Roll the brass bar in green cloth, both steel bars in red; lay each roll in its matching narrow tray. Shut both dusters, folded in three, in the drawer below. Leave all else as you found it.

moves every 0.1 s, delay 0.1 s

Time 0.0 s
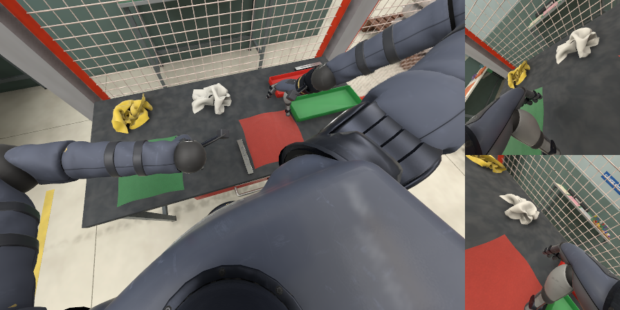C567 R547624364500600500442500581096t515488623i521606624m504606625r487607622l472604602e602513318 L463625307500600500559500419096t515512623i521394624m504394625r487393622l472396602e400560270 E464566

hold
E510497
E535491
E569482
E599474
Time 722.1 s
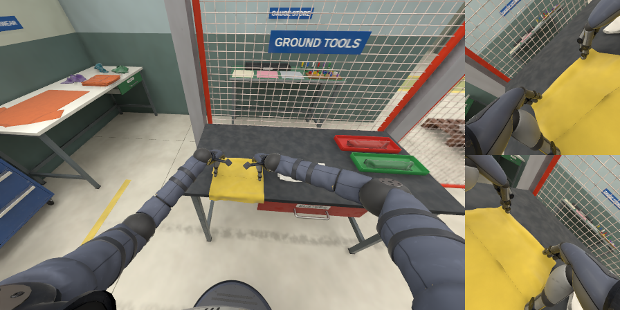C546 R530654378498599510485490598096t515488623i521604625m504606626r487607621l472605602e590583297 L481654384503599510473510404096t515512623i521394624m504394626r487393621l472395602e430615289 E505545

hold
hold
hold
hold
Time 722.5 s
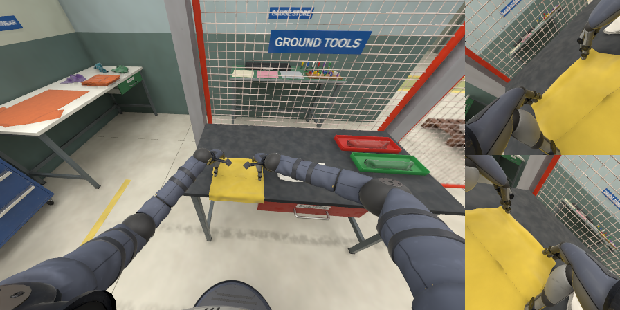C546 R530654378498599510485490598096t515488623i521604625m504606626r487607621l472605602e590583296 L481654384503599510473510404096t515512623i521394624m504394626r487393621l472395602e430615289 E505545

hold
R500497493503500500500t500511502i500495501m500495500r500494500l500496502 L499496493503500499500t500495501i500505501m500505499r500506500l500504502
R499493485507500501500t500518502i500488501m500488500r500487500l500491505 L498492485507501498500t500489501i500512501m500512499r500513500l501509505
R500490479510499501500r500487500 L497490478510501497500t500487501i500513501m500512500
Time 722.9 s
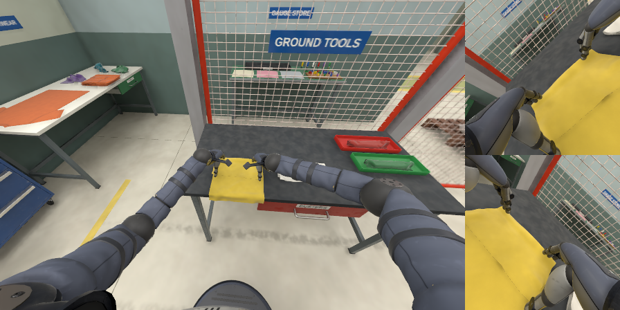C546 R530653377498599512485488598096t515490623i521603625m504605626r487606621l472604603e592583295 L481653383504599511473512405096t515511623i521395625m504395625r488394621l472396603e429616287 E505545

R499488476512498502500t500512500m500489500r500487500l500494503e521507483 L496489475511501497500t500487500i500512500m500513500r500512500
R499490475512499502500t500511500i500493499m500489500r500487500l501491503 L496490474511501497500t500488500i500511500m500513501r500513500l500508503
R499494475511499502500t500513500i500490500m500489500r500487500l501489503 L496493475511501496500t500487500i500511500m500512500r500513500l500509503
R499497476512499502500t500513500i500490500m500488500r500488500l500490502 L496497475512501496500t500486500i500511500m500512500r500512500l500509502
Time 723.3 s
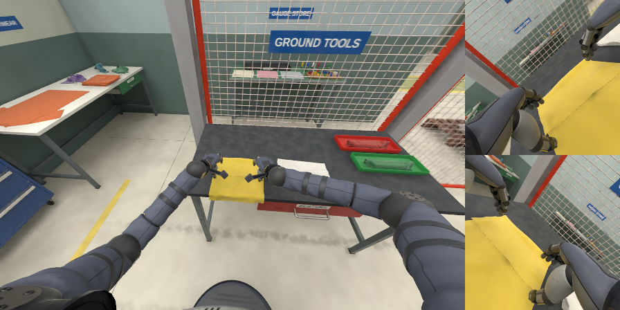C546 R530648367495595531484469594063t515510625i521589626m504589626r487586621l473592608e603588285 L479648372509595529472531409065t515493624i521414626m504413625r488413621l472407608e420624270 E505545

R499498475512499502500i500490500m500488500r500489500l500487500 L496499473512501496500t500488500i500512500m500512500r500512500l500513501
R499500474513499502500t500502500i500489500m500489500r500495500l500489500 L495500472512501496500t500498500i500502500m500501500r500505500l500509500
R499501474513499503500t500502500i500495500m500494500r500496500l500497500e509517476 L496501472513501496500t501487498i500507499m500504499r500505500l500509500
R499503474513499503500t500498500i500498500m500499500r500498500l500497500e507516476 L496501473513501496500t500498500i500503500m500503500l500503500
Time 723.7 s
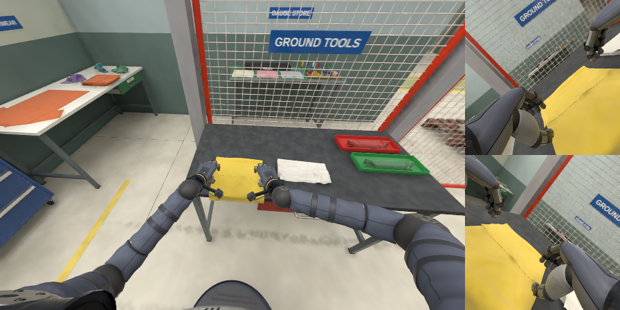C546 R529647358492588546484453587041t515520625i521578626m504576626r487575621l473578609e606594277 L478647362515588544473547416042t515482624i521425626m504424625r488425621l472420610e416627257 E505545

R499503474513499502500t500507499i500497499m500498499e505516476 L497502473512501496500t500497500l500503500
R499502474513499502500t500500499i500498500m500499500l500498500e504515477 L497502473512500496500t500496500i500504500m500502500
R499502474513500503500t500506499i500495499m500497499l500499500e502515478 L496502473513500496500t501482496i500510498m500505499
R499505474513500503500t500498500i500499500m500499500e500515479 L496504473513501496500t500501500i500499500m500501500
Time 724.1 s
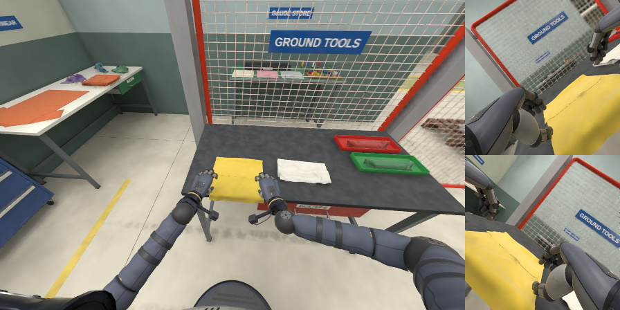C546 R529647345487575564485434574035t515523624i521573625m504573625r487573621l473575609e609603264 L476647349521575562476566429033t515476624i521429625m504427625r488427621l472425609e420631230 E505545

R499507475513500502500e498514481 L496507474513500496500i500497500
R499513477513500502500m500501500e495515483 L496513475512500495500i500494501
R499518479513500503500e491516486 L497519477512500496500
R499522486511500502500e488515492 L498523486510500497500
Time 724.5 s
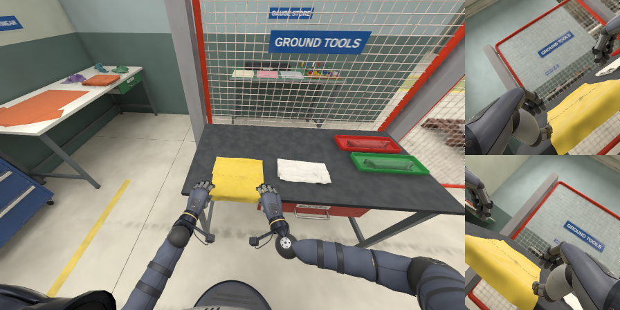C546 R528650335485561578488420559035t515522624i521572625m504572625r487573621l473575609e607609257 L475650338526560575480580443034t515477624i521428625m504428625r488427621l472425609e435630213 E505545

R499525494508500501500 L500525494508500497500
R499526499506500501500 L500526499506500497500
R499525501505499501500 L500525502505500498500
R500518510504500501500 L501517511503500499500e504505519
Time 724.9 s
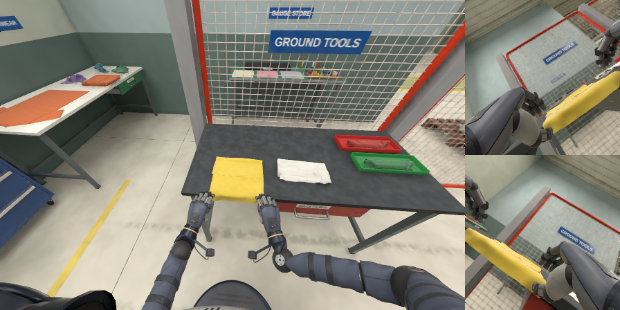C546 R528659332484551585490414550036t515522624i521572625m504573625r487573621l473575609e602614256 L474660335528551582484586452035t515478624i521428625m504428625r488427621l472425609e443630212 E505545

R502510520 L502510520502500499500e499506524
R502503521501500500500 L501505521
R501501515 L501501516
R501499507 L501499508
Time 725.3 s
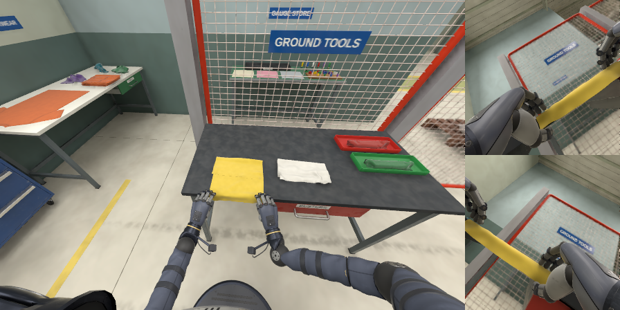C546 R528665339483547587490412546036t515522624i521572625m504573625r487573621l473575609e597616259 L475665343529547583485588456035t515478624i521428625m504428625r488427621l472425609e444633222 E505545

hold
hold
R500500500
hold
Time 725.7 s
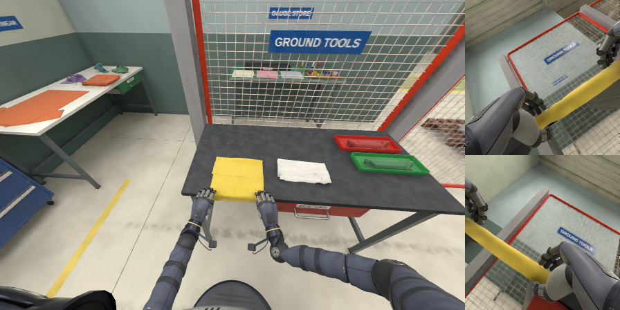C546 R528664341483547587490412546036t515522624i521572625m504573625r487573621l473575609e597616260 L475665345529547583485588456035t515478624i521428625m504428625r488427621l472425609e444633224 E505545

hold
hold
R499500498
R499500496
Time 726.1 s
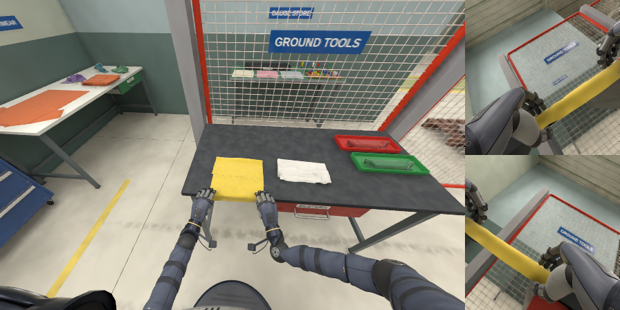C546 R528664341483547587490412546036t515522624i521572625m504573625r487573621l473575609e597616260 L475665344529547583485588455035t515478624i521428625m504428625r488427621l472425609e444633223 E505545

R500500495
R500500496
R500501497
R500503499
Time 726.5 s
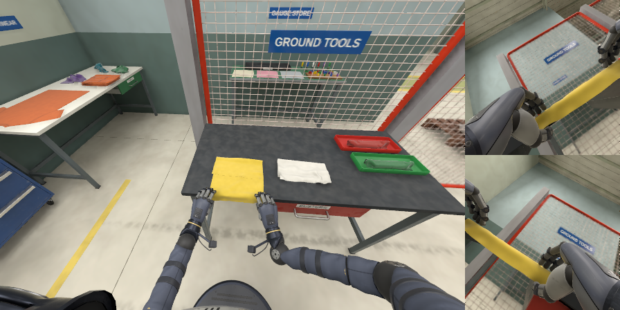C546 R528665339483547587490412546036t515522624i521572625m504573625r487573621l473575609e597616259 L475665344529547583485588455035t515478624i521428625m504428625r488427621l472425609e444633223 E505545

R500504500
R500503500
R500502500
hold
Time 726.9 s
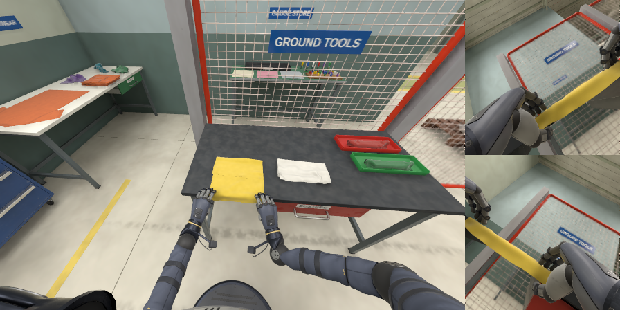C546 R528666339483547587491412546036t515522624i521572625m504573625r487573621l473575609e596617259 L475665344529547583485588455035t515478624i521428625m504428625r488427621l472425609e444633223 E505545

hold
R500500501
R500500503
R500500505
R500500506
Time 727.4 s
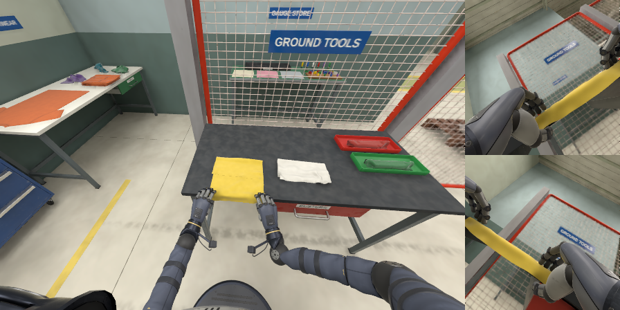C546 R528666340483547587490412546036t515522624i521573625m504573625r487573621l473575609e596617259 L475665344529547583485588455035t515478624i521428625m504428625r488427621l472425609e444633223 E505545

R500500505
R500500503
hold
hold
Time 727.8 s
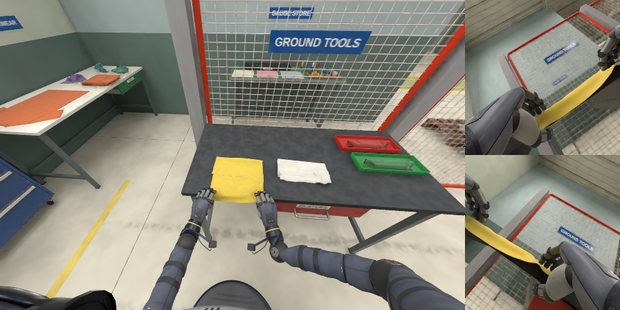C546 R528666341483547587490412546036t515522624i521573625m504573625r487573621l473575609e596616260 L475665344529547583485588455035t515478624i521428625m504428625r488427621l472425609e444633223 E505545

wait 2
R500498500i500499500 L500497499
R501495499 L499495499
R501492499 L499493498
R500490499 L500492497
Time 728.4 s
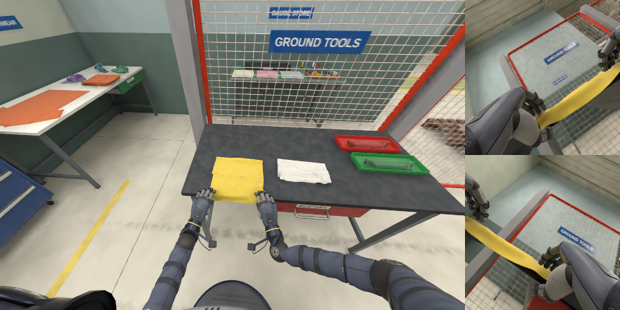C546 R528665341483547587490412546036t515522624i521572625m504573625r487573621l473575609e597616259 L475663344529547583485588455035t515478624i521428625m504428625r488427621l472425609e443633222 E505545

R501490499 L500492497
R501490499i500501500 L500492498
R500490500 L500491498
R500490500 L500491498
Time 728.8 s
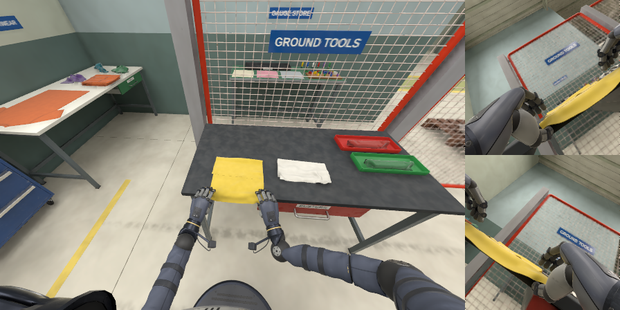C546 R529660341483547587490412546036t515522624i521572625m504573625r487573621l473575609e600614259 L475660343529547583485588455035t515478624i521428625m504428625r488427621l472425609e442632220 E505545

R501490501e505494503 L500492499
R500491501 L500492500
R500493501 L500494501
R500494501 L500496501
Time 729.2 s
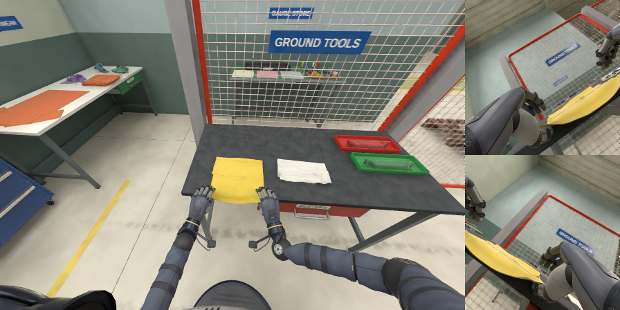C546 R529656341483547586490412546036t515522624i521573625m504573625r487573621l473575609e601613260 L475656343529547583485588455035t515478624i521428625m504428625r488427621l472425609e441632219 E505545

hold
L500499500
hold
hold
Rt500504500i500496500m500496500r500496500l500496500 Lt500496500i500504500m500504500r500504500l500504500
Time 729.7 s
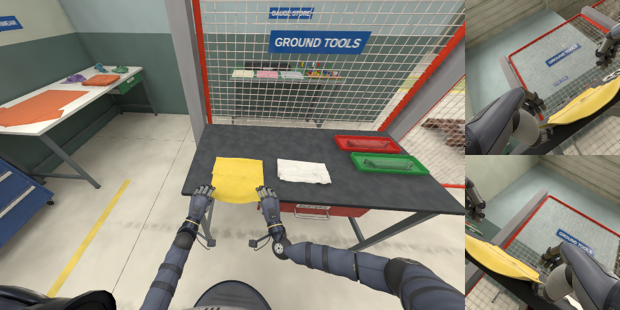C546 R529655341483547587490412546036t515522624i521573625m504573625r487573621l473575609e602612260 L475655343529547583485588455035t515478624i521428625m504428625r488427621l472425609e441632219 E505545

R500501499i500495500r500495500 L500501499i500505500m500505500r500505500
R500502499t500504500m500495500l500496500 L500502499t500496500i500505500m500505500l500504500
R500503499t500504500i500495500m500495500r500495500l500495500 L500503499t500496500i500505500m500505500r500505500l500505500
R500503499i500495500m500495500r500495500 L500502499i500505500m500505500r500505500l500505500
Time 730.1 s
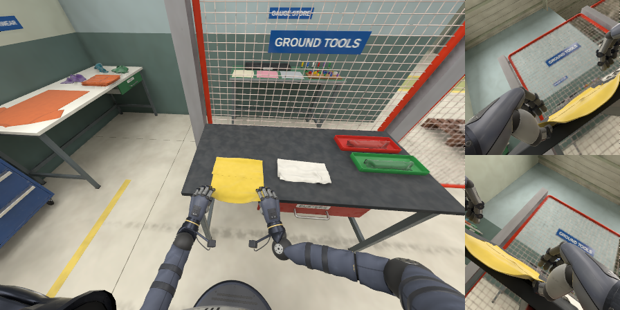C546 R529656341483547587491412546026t515526624i521567625m504567625r487568621l473570609e601613260 L475656342529547583485588455025t515474624i521433625m504434625r488433621l472430609e441632219 E505545

R500502498t500503500i500495500m500495500l500495500 L500502499t500497500i500505500m500505500r500505500l500505500
R500502498t500504500i500495500m500495500r500495500l500495500 L500503499t500497500i500505500m500505500r500505500l500506500
R500503499i500495500m500495500r500495500l500495500 L500503499t500497500i500505500m500505500r500505500l500506500
R500503499t500504500i500495500m500495500l500495500 L500502499t500496500i500505500m500505500r500505500l500506500
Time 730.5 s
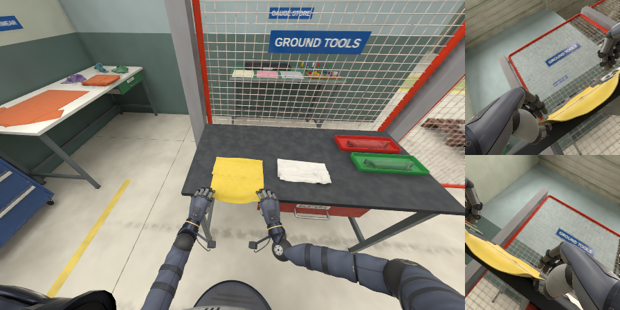C546 R529657340483547587490412546016t515530624i521561625m504561625r487562621l473564609e601613259 L475657342529547583485588455016t515470624i521439625m504440625r488439622l472437609e442632219 E505545

R499502498t500504500i500495500m500495500r500495500l500495500 L500502498t500496500i500505500m500505500r500505500l500506500
R499502498t500504500i500495500m500495500r500495500l500495500 L500503498t499496500i500505500m500505500r500505500l500506500
R500503499t500504500i500495500m500495500r500495500l500495500 L500503499t499496500i500506500m500505500r500505500l501506500
R500502499t500504500i500494500m500495500r500495500l500495500 L500502499t500496500i500506500m500505500r500505500l501506500
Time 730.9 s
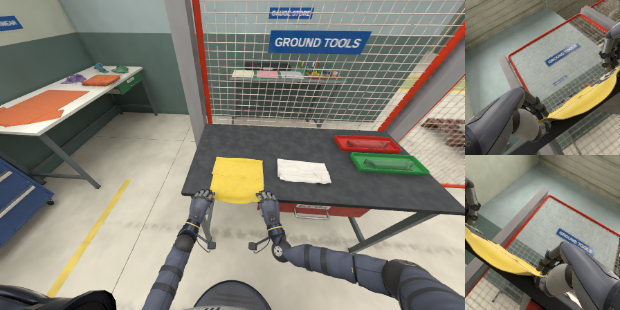C546 R529658340483547587490412546007t515534624i521556626m504556625r487556622l473558609e601613259 L475658341529547583485588455007t515466624i521445626m504445626r488444622l472443610e442632218 E505545

R500501499t500504500i500494500m500495500r500495500l500495500 Lt500496500i500506499m500506500r500505500l500506500
Rt500504500i500494499m500495500r500495500l500495500 Lt500496500i500506498m500506499r500505500l500505500
Rt500505500i500494498m500495500r500495500l500494500 Lt500495500r500505500
Rt500507500m500495500r500496500 Lt500495500i500503499
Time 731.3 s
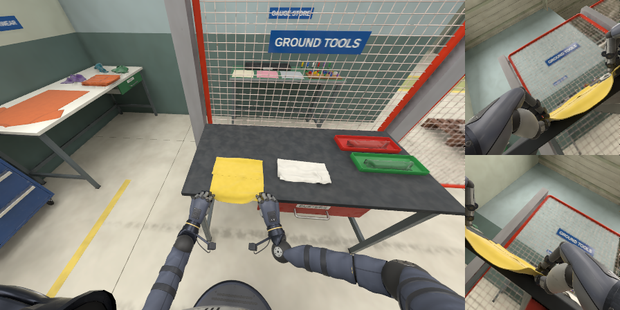C546 R529658340483547587490412546000t515536625i521550626m504551626r487550622l473552610e601614259 L475659341529547583485588455000t515463625i521451625m504452625r487451622l472450610e442632218 E505545

Rt500510497i499494498m500497498 Lt500494500m500502500
Rt502526491i498488495m500492496 Lt500492499
Rt504538482i497482491m501488493 Lt501490497m501503499
Rt505539481i498480490 Lt502476490i498511495m501507496
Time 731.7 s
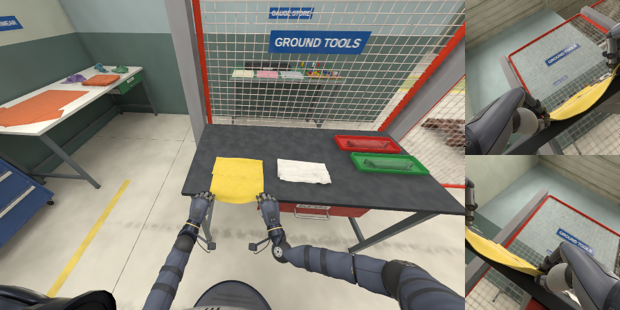C546 R529658339483547587490412546000t515537626i520549625m503550626r487547622l473549609e601614259 L475659341529547583485588455000t515461626i521449626m504451626r488453622l472451610e442632218 E505545

R500499501499500500500t504530487i499484493m502490495 L499498501t504465483i498518492m501511494
R500494502497500500500t502528488i498485493m502491495 L500493502498500501500t505463480i498520490m501512493
R500487503496500499500t502528487i497484493 L500487504496500502500
R501483504494500498500t501529487 L500483506493500502500
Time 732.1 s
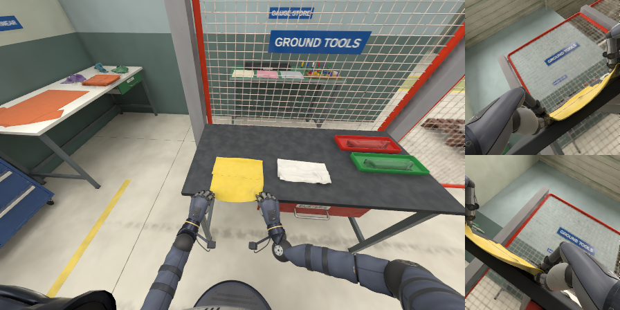C546 R529657340483550585490413549000t517538625i522549625m504549626r487547622l473549609e601613259 L475657342528549582484587453000t515459625i521451625m507451626r488453622l472451610e441632218 E505545

R501481507492500498500t502530486i498484492m501491495 L500481509492500503500i498519491
R501481510490500498500t502531486 L500481512491500503500
R500482513489500498500t502531485i497483492 L501482515489500503500
R500484515489500498500i498481491e508485513 L501484517489500504500
